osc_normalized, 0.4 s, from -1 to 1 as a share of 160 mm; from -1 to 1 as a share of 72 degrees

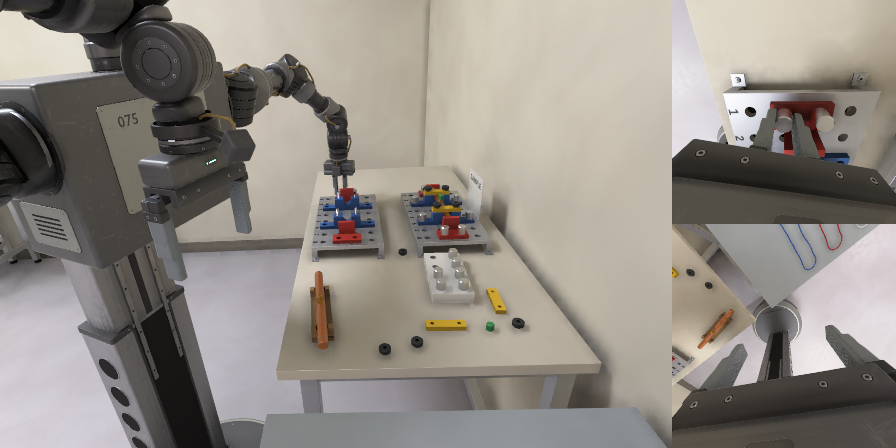R 352 -159 390, 0 0 -100, 0 -100 0, 110. L 70 802 69, 0 0 -100, 99 17 0, 23. Camera 680 -471 611, -40 81 -43, 90 42 -6

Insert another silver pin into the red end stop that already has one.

[0.000, 0.000, 0.000, 0.000, 0.000, 0.000, -1.00, 0.001, 0.001, -0.008, 0.000, 0.000, 0.000, 0.31]
